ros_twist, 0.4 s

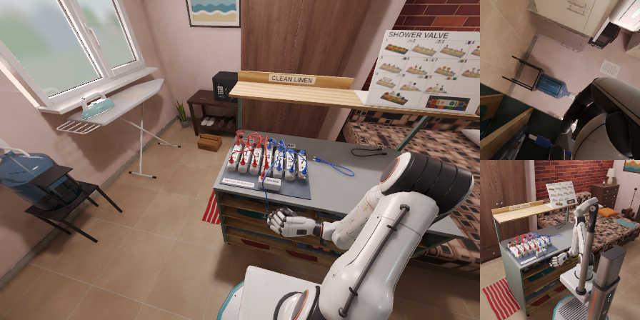R 458 103 800, 72 64 -26, -66 75 1, 11, tips 24 44 155, 25 90 157, 9 62 105, -14 57 94, -31 55 85. Base. Head 14 43. Camera 21 175 1541, 71 17 -69, 23 -97 0

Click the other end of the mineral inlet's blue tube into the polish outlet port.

twist: {linear: {x: 0.033, y: 0.055, z: -0.024}, angular: {x: -0.16, y: -0.08, z: 0.02}}
gripper: {position: 0.011}
thumb: {thumb_x: 0.000, thumb_y: 0.000, thumb_z: 0.000}
index: {index_x: 0.000, index_y: 0.000, index_z: 0.000}
middle: {middle_x: 0.000, middle_y: 0.000, middle_z: 0.000}
ring: {ring_x: 0.000, ring_y: 0.000, ring_z: 0.000}
little: {little_x: 0.000, little_y: 0.000, little_z: 0.000}
cmd_vel: {linear: {x: 0.000, y: 0.000}, angular: {z: 0.000}}
head: {pan: 0.00, tilt: 0.00}
